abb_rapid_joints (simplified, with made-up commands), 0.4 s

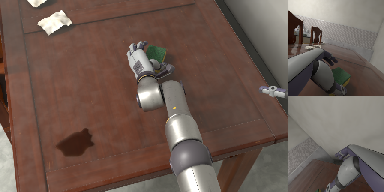R joints -41 16 137 76 -77 37, 443 -181 1053, 93 18 -31, 17 -98 -4, 106, tips 16 -12 136, 28 115 137, 5 116 138, -18 116 134. L joints -15 89 32 -4 -9 38, 852 -57 808, 45 -71 -55, -90 -34 -28, 82, tips 16 -4 138, 27 -103 139, 6 -102 138, -17 -104 134. Camera 77 416 1760, 53 -30 -79, -47 -88 2
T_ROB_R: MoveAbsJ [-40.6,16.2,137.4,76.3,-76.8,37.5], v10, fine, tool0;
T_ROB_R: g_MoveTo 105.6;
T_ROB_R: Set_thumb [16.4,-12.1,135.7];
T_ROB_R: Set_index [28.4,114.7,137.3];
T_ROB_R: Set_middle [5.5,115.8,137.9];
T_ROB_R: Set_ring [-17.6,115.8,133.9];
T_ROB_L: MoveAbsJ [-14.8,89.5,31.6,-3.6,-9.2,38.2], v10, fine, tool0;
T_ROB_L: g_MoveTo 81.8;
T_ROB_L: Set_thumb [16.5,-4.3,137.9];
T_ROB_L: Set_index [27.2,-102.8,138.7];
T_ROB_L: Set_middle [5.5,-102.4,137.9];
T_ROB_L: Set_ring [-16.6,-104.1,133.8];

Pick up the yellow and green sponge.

T_ROB_R: MoveAbsJ [-40.6,16.2,137.5,76.2,-76.8,37.5], v10, fine, tool0;
T_ROB_L: MoveAbsJ [-14.8,93.9,23.3,-5.2,-5.7,39.9], v100, fine, tool0;
T_ROB_L: g_MoveTo 87.3;
T_ROB_L: Set_thumb [16.7,1.5,136.3];
T_ROB_L: Set_index [27.0,-102.6,138.1];
T_ROB_L: Set_middle [5.5,-103.6,137.9];
T_ROB_L: Set_ring [-16.7,-104.0,133.8];
